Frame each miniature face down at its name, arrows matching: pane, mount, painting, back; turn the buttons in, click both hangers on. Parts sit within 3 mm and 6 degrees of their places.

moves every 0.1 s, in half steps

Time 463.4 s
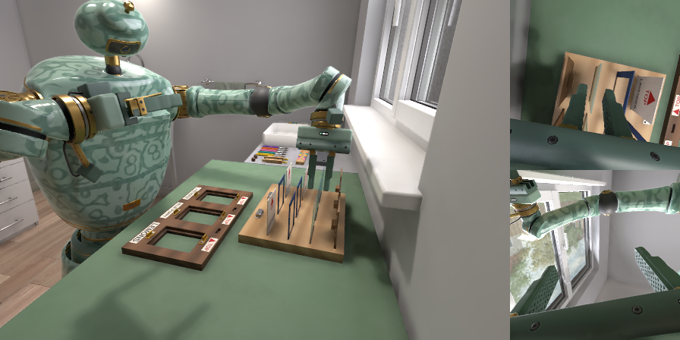C520 R459520380558494581421521558100e357540325 L534564391490594466404500529022e507527473

R540462488570534530500
R540466485571534531497
R539470483570534533500
R539478483569532534500
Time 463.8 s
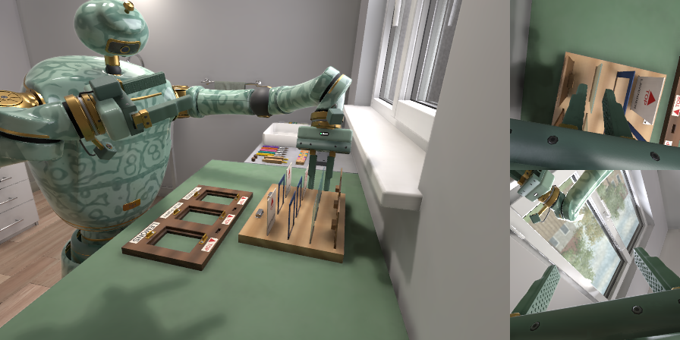C520 R469512375582473550443463573097e357544325 L534564391490594466404500529022e507527473

R537484482569532537500
R536490481568532538497e541512499
R533494484568530538500e554508500
R532500485568528541500e565496499
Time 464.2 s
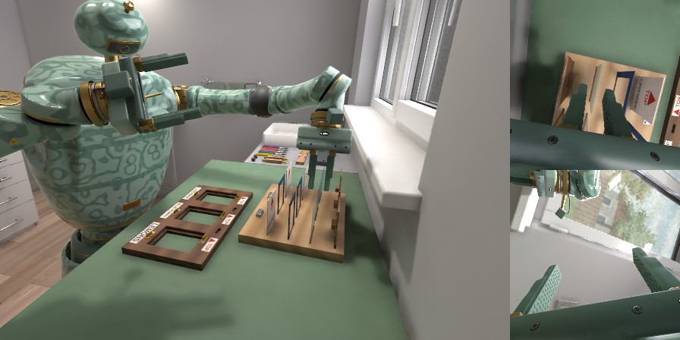C520 R476510371596480521471422556094e365546325 L534564391490594466404500529022e507527473

R529504488566528543500
R528512493564528546500
R525514496562526547500
R523518499561522549497
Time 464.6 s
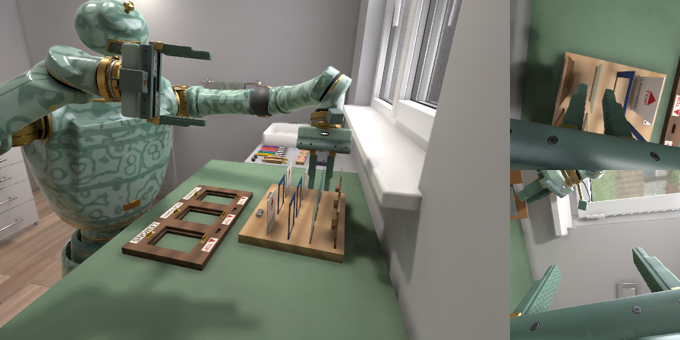C520 R483513369599513496514401507094e381540325 L534564391490594466404500529022e507527473

R520522504558520552500
R519526509559518557500
R514528515557514559500
R511530521556510560500
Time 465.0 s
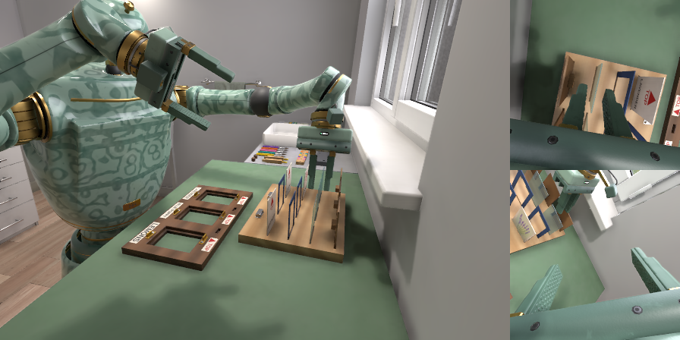C520 R487518370587549498546418467091e393527328 L534564391490594466404500529022e507527473

R510530528553502563500
R508532534549494565500
R508532539547482565500
R510534543545470561500
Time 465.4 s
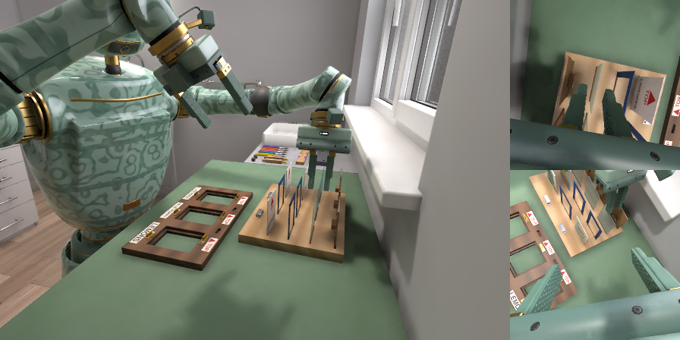C520 R489526377553580526578466447091e404518335 L534564391490594466404500529022e507527473

R511534542538458547500
R514534539532452533500
R513528530521458519500
R513520519513470506500
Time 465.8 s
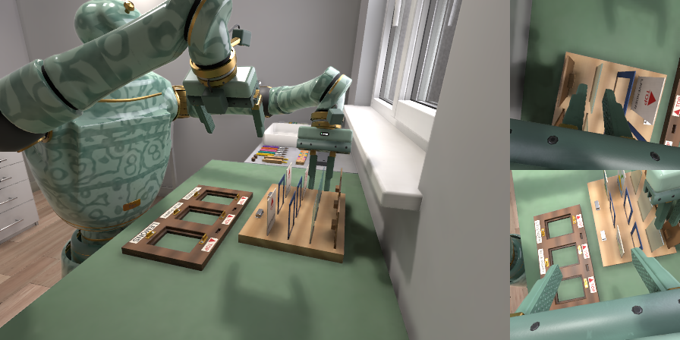C520 R492534386515580558597500475091e418520344 L534564391490594466404500529022e507527473

R506510508506486500500
R500504503501496499500 L497498500
R497498500
hold
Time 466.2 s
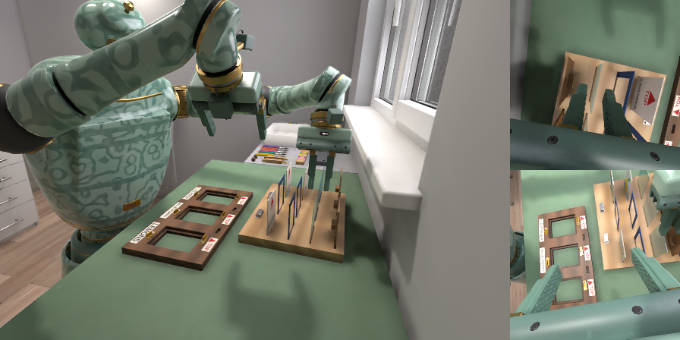C520 R493534386513579560598500479091e420521346 L534564391490594466404500529022e507527473

hold
hold
hold
L499496501
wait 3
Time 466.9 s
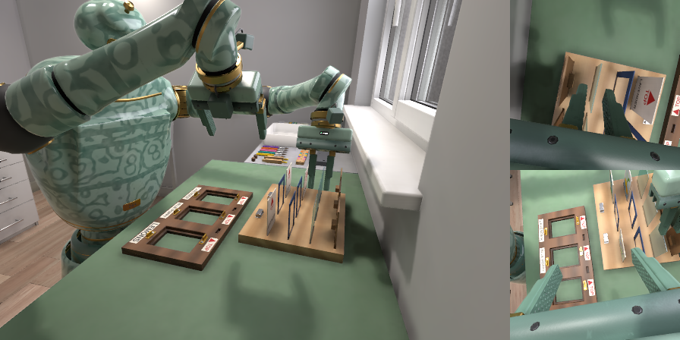C520 R493534386513579560598500478091e420521346 L534564391490594466404500529022e507527473

L494512498499500501500
L491524495500500503495
R499498501 L493534496
L496536499500500500497
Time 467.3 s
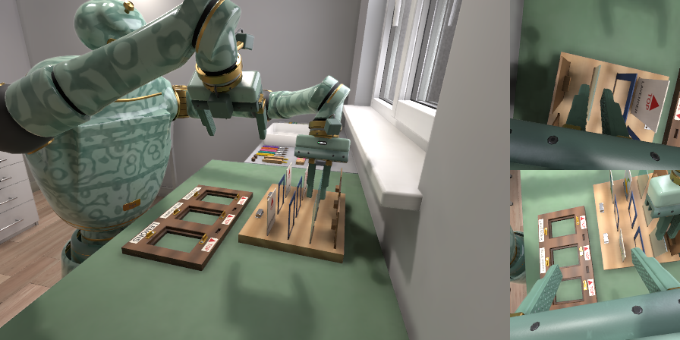C520 R493534386513579560598500478091e420521346 L533570390489593466404499529014e507530473

L499532501
L499526501
L497514500
L499502501500500500486
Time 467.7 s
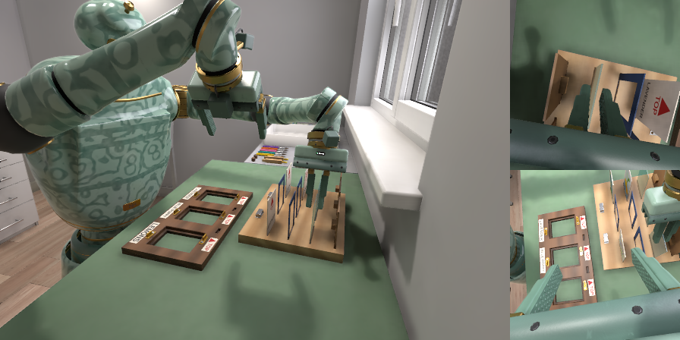C520 R493534386513579560598500478091e420521346 L533574390489593466404499529014e507533473

hold
L499494501
L497478500
L497456500
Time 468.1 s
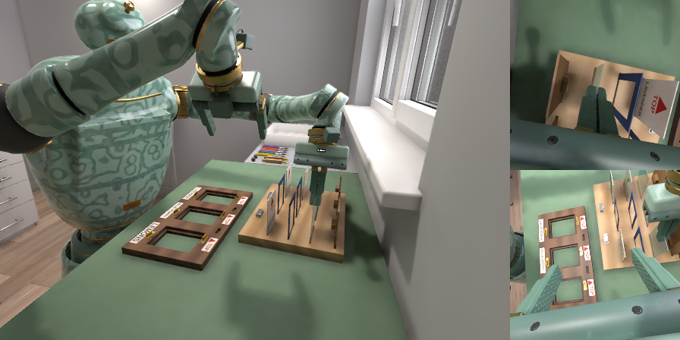C520 R493534386513579560598500478091e420521346 L533572390489593466404499529001e507532473

L497432500
L496414502
L493398502497508500500
L485394502493516496500e491442498
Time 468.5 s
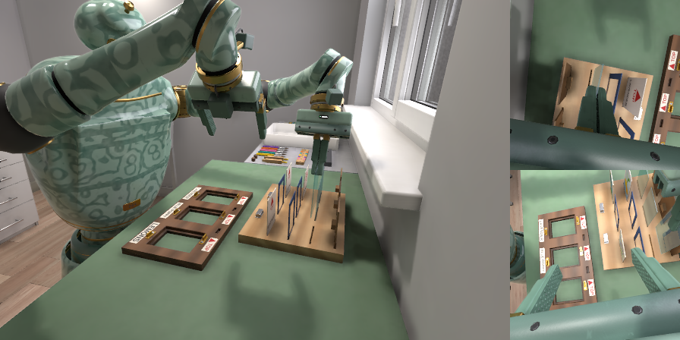C520 R493534386513579560598500478091e420521346 L532552390488593465405500533001e505523471

L471426506487530491500
L460462512481544488500
L457482513479550487500
L455484511479552487500
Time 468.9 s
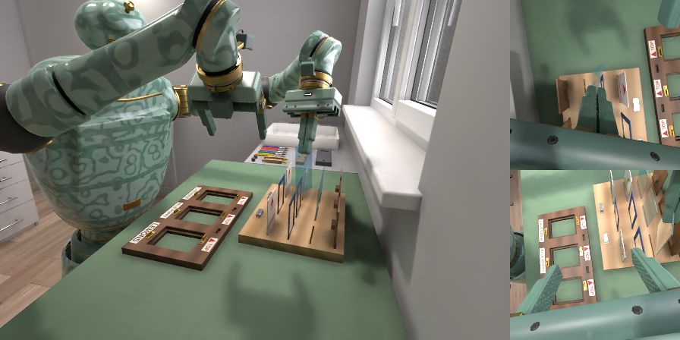C520 R493534386513579560598500478091e420521346 L524544392484589457421514560001e508521478

L451484510479552487500
L451482513478550489500
L453482514478550489500
L453482511479550487500
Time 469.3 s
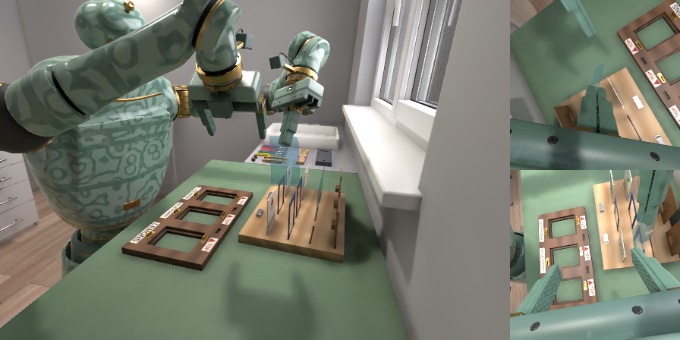C520 R493534386513579560598500478091e420521346 L514540395474583451451533581001e510526484

L453482511479550487500
L451482513478550489500
L451482516478552489500
L453482514481550488500
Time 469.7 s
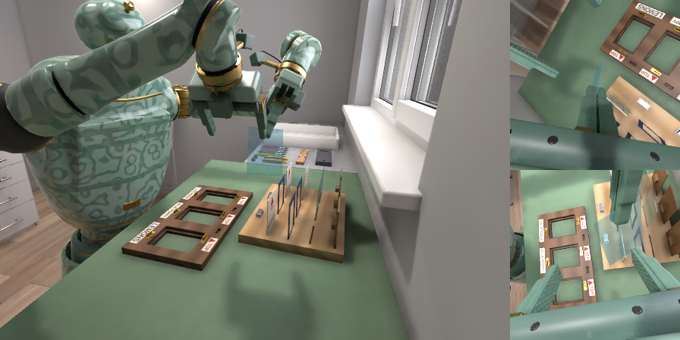C520 R493534386513579560598500478091e420521346 L503536398463578449487550586001e511531486

L454484513481546488500
L460486512482542490500
L469490510487532491500
L479492508491522495500
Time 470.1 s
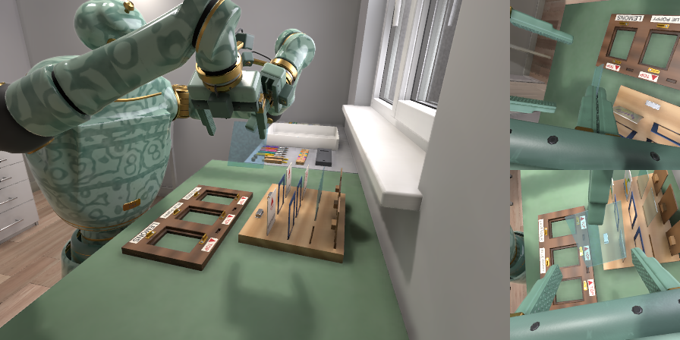C520 R493534386513579560598500478091e420521346 L496534400455575452515560579001e511534486

L489494504
hold
L499498501500500500500
hold
R499500504
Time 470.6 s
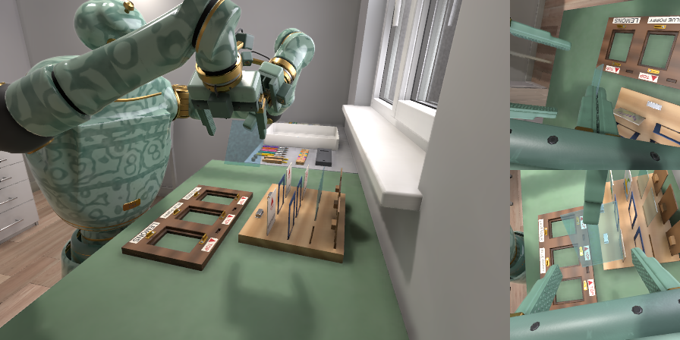C520 R493534386513579560598500478091e420521346 L495533401453575452517560578001e511534485

R502504515
R507508528500498500496
R512512540
R516514546
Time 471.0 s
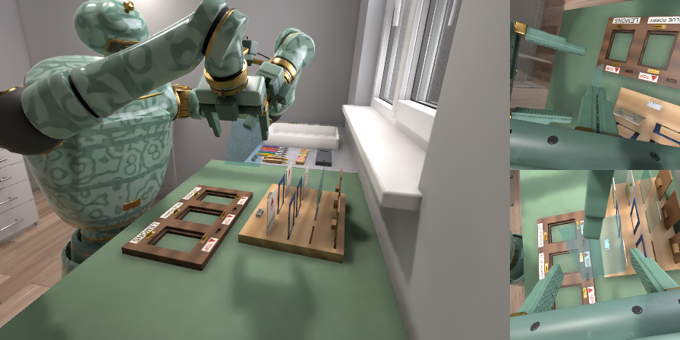C520 R494536392513579560598500479087e422522348 L495533401453575452517560578001e511534485

R514514542
R509510532
R504506517
R500500506500500500485
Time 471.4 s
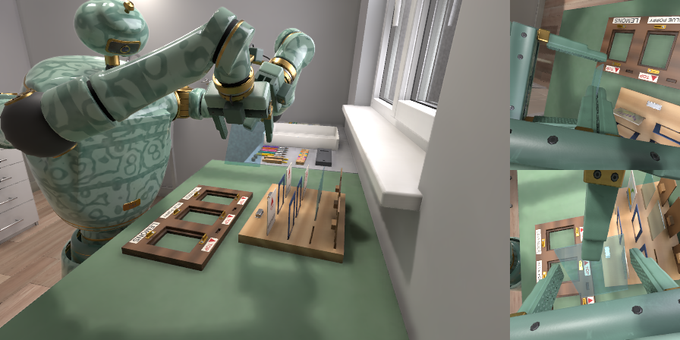C520 R497539399513579560598500479087e425523351 L495533401453575452517560578001e511534485

hold
hold
hold
L497500500500500500515
R499498501500500500496
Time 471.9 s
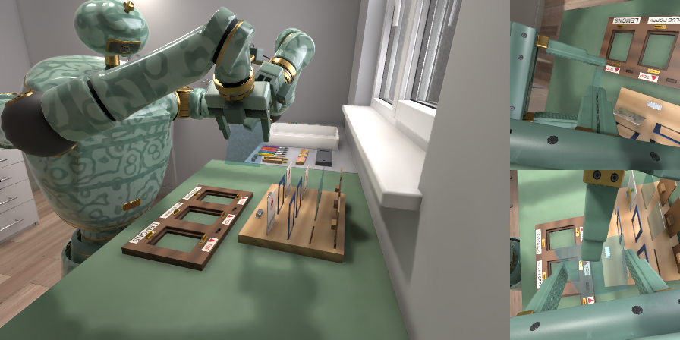C520 R497539399512579560598500479075e425523351 L495533401453575452517560578003e511534485

hold
hold
L500496503
L509482511
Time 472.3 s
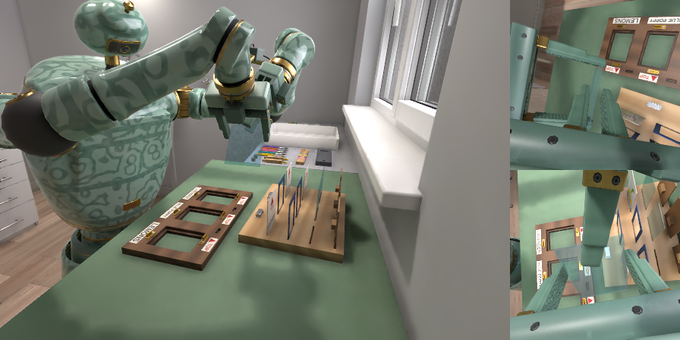C520 R497539399512579560598500479075e425523351 L496533401453575453517560578016e511534485

R497500497 L520472520501496501504
R491510486499504501500 L540484524509478505500
R484524475496510504500 L558506525518458510503
R473534479494524510500 L564528522523444513500
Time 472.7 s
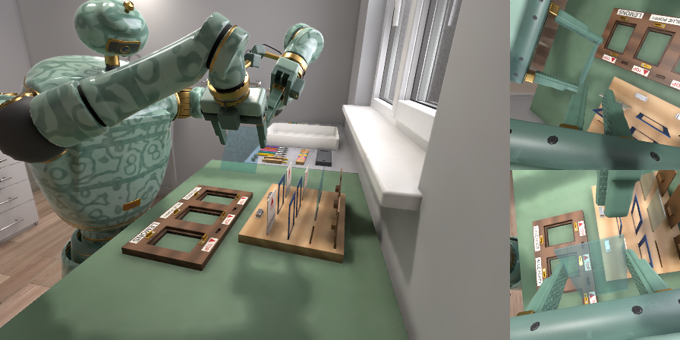C520 R495542395514581558596502473075e423525348 L506532406460577450496553585021e512530490

R464538487490538518500 L566542519526436515500
R457542491489546522500 L565548517528434517500
R454544491487548523500 L566548519528434517500
R451546492486548525500 L566550519528432517500
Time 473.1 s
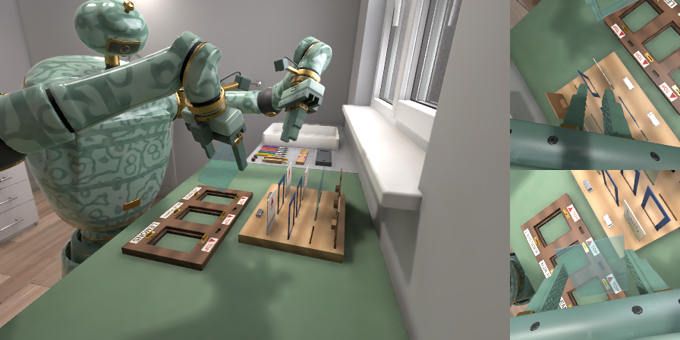C520 R485552393518588544580513441075e414525340 L520543409475583451448531580021e512530497

R451544492486550525500 L566548519528432517500
R451544492487550523500 L565548520528434514500
R450544490487550523500 L563548519528436514500
R448546489486550525500 L558548519526438515500
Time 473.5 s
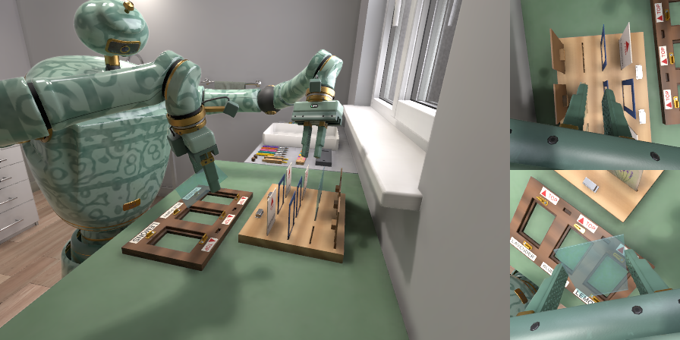C520 R475562391515595528549517415075e407521336 L534554413486591460413508549021e512528497

R450544490484550524500 L549546517523446513500
R450542490484548524500 L532544512513466506500
R448542492486548525500 L512538505506486502500
R448542492486550525500 L503522503
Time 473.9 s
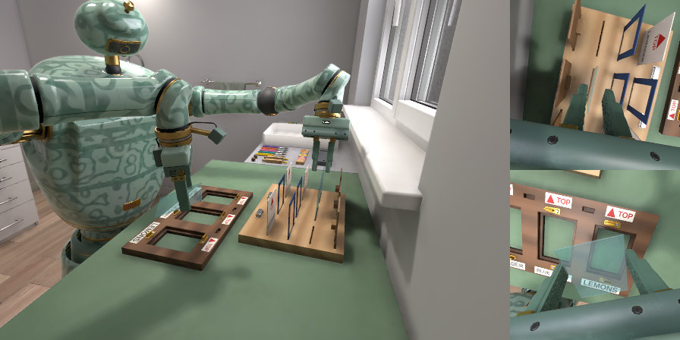C520 R465571389506599514517513402075e405515336 L540562415489593466404500529021e512529496

R448542492487550523500
R450540493487546521500
R454536494487542521500
R470536498492530515500
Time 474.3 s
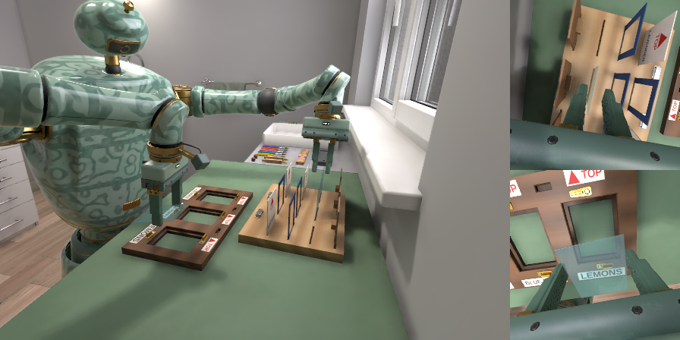C520 R454581388492600503478502402075e406511337 L540563415490594466404500529021e512530496

R484534500496516507500
R492522501
hold
hold
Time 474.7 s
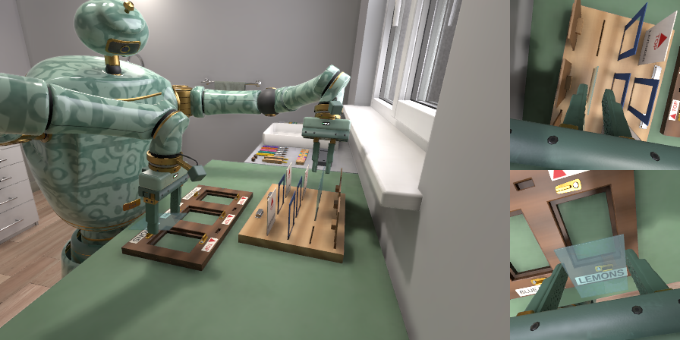C520 R452585388490599503474500404075e407513337 L540563415490594466404500529021e512530496

hold
R517502496 L500508500
R534508492499500499500 L500518500500500500497
R545512489500500497500 L500526500
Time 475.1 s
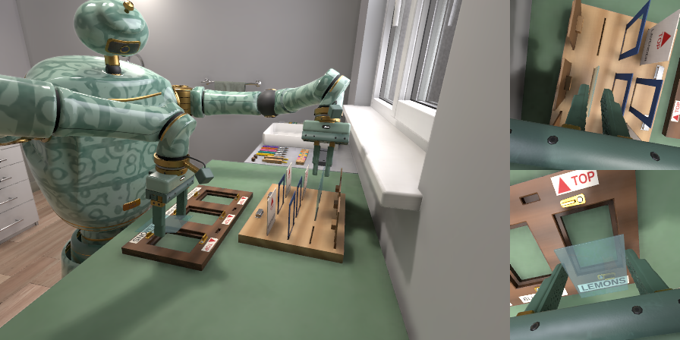C520 R457586386490599503474500403075e409514338 L541566415490594466404500529018e512531496

R546514487498500496500 L499528501
R531522492 L499530501
R513528498500500497500 L499530501499498501496
R501524501 L499524501
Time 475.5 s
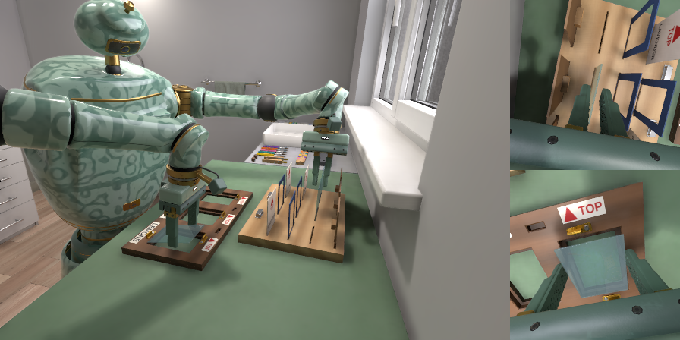C520 R463592385492600502474500404075e412518340 L541573415489593466404499528014e512535497

R497514500 L499516501500500500500
R496506502 L499508501
R496502502500500500510 L499502501500500500486
R497500500500500500509
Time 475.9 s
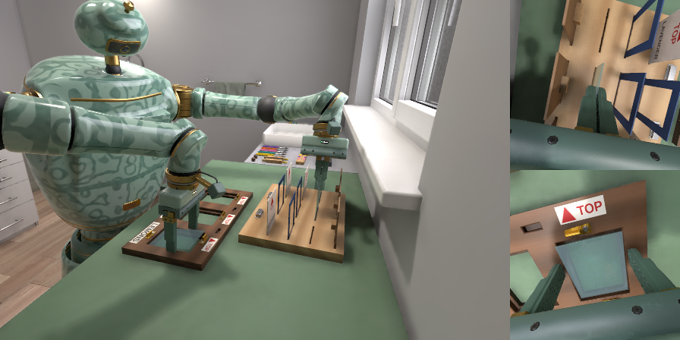C520 R463593385492600502474500403083e412519339 L541574415489593466404499529001e512536497

hold
hold
R499494501 L500494500
R499478501 L500478500
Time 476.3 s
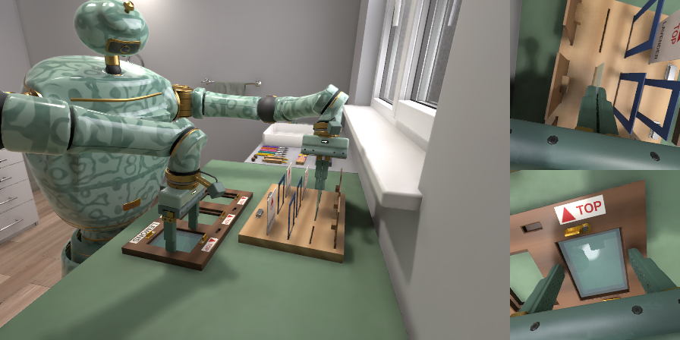C520 R462592385492600503474500404084e412519339 L541574415489593466404499529001e512536497

R501460501500498500504 L497456500
R510444501502486494500 L497430500
R520436502508472488500 L497414500
R527440500510462482500 L490402496497508497500e496442489
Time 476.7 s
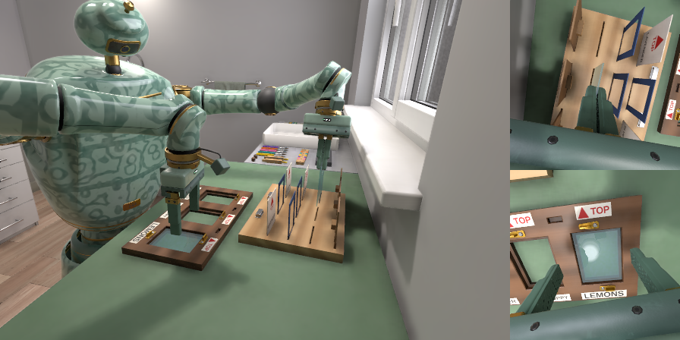C520 R466580385498600506488505401089e410515339 L540558415489593466404499529001e512529495

R534444501512458481500 L480396493493516496500
R534448504513456479500 L467424489485530492500
R534450504511454478503 L452464485481544488500
R534450501511454478500 L446482479479550487500
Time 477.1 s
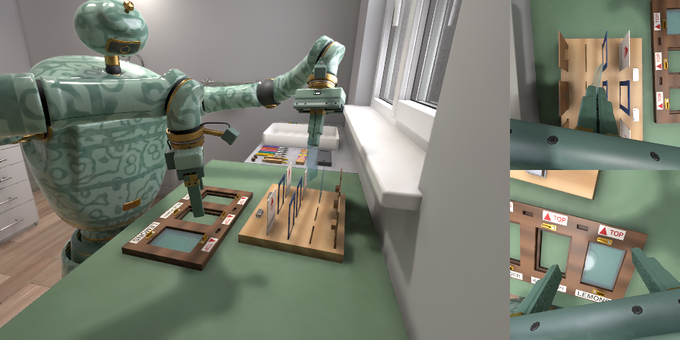C520 R473570385509599515519513403091e407517337 L534545413486590460413509549001e512523496

R533448502513454479500 L446482479479550487500
R533448505513454479500 L444482482479550487500
R533448505511454478500 L444482482479552487500
R531448504511454478500 L444484482478550489500
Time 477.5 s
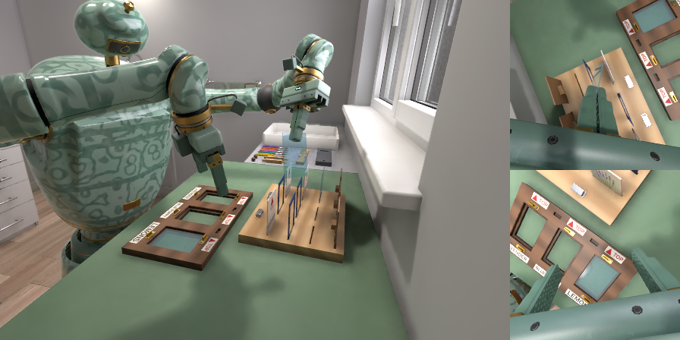C520 R480559386516594529553516417092e408520337 L522541409478585453439526575001e512527496

R531446504513454479500 L442482481478550489500
R531448504513454479500 L444482482479550487500
R531448504511456478500 L444482482479550487500
R529448504511456478500 L444482482479550487500
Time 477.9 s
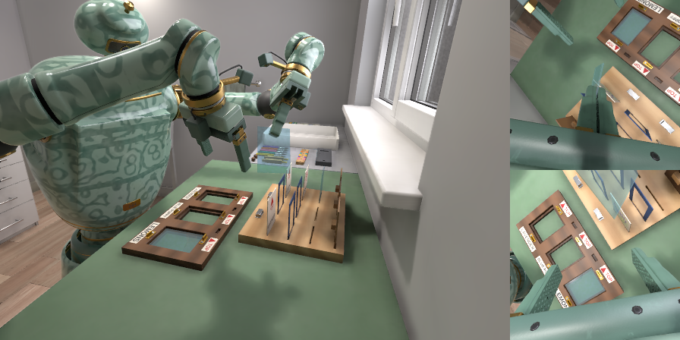C520 R488546386518587546583511445092e412522339 L508537404466579449478546586001e512531493

R529448504513454479500 L442482484479550487500
R526452504512458481500 L447484485480546490500
R523456504510464482500 L454486489482542490500
R516466503506474487500 L464488492487532491500
